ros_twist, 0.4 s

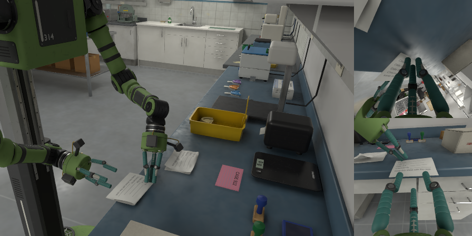R 311 -71 13, 99 0 -14, 7 -87 49, 50. L 444 -34 22, 15 -55 -82, 94 -17 29, 13. Camera 737 -660 552, -29 86 -41, 94 34 4

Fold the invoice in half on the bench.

right_twist: {linear: {x: 0.090, y: -0.005, z: -0.007}, angular: {x: 0.00, y: -0.04, z: 0.09}}
right_gripper: {position: 0.020}
left_twist: {linear: {x: -0.001, y: 0.005, z: 0.045}, angular: {x: 0.00, y: 0.00, z: 0.00}}
left_gripper: {position: 0.014}
